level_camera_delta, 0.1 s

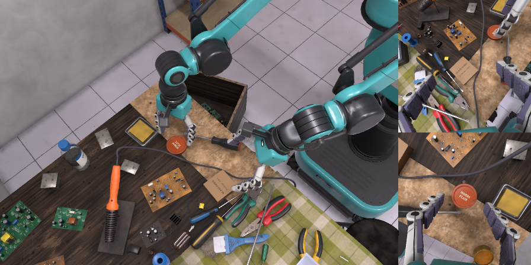R -140 926 484, -9 98 -18, -89 0 46, 83. L 21 859 353, -64 77 -3, -5 0 100, 116. Camera 987, -7 88 47, 100 8 0

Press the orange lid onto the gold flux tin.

R497523496 L500500500500500500499
